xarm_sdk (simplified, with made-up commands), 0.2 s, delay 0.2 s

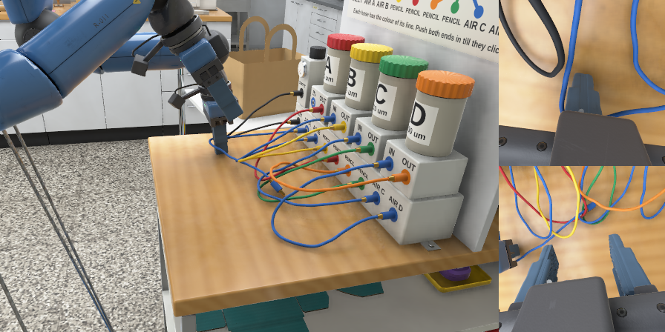R 445 -23 180, 53 0 -85, 0 -100 0, 60. L 474 151 16, 11 0 -99, 0 -100 0, 0. Base. Camera 286 -693 415, 26 85 -46, 96 -27 5
right.set_servo_cartesian([445.4, -23.5, 180.2, -179.7, -32.0, -0.1])
right.set_gripper_position(540)
left.set_servo_cartesian([473.6, 151.5, 15.7, -179.9, -6.4, -0.2])
left.set_gripper_position(0)
base.move(0.0, 0.0, 0.0)

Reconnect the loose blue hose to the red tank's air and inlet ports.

right.set_servo_cartesian([444.1, -23.6, 181.1, -179.7, -32.1, -0.1])
left.set_servo_cartesian([467.9, 151.5, 15.4, -179.8, -6.1, 0.0])
left.set_gripper_position(3)
base.move(-0.3, 0.0, 0.0)
